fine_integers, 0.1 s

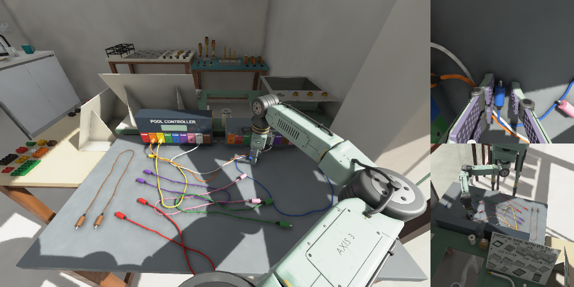R 755 -155 18, 0 0 -100, -97 25 0, 23. Base. Camera 241 2 515, 78 2 -63, 2 -100 0
75457,-15528,1832,-19282,24794,-59,2337,0,0,0

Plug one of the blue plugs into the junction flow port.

75733,-14422,1832,-19282,24784,-72,2348,2,2,3
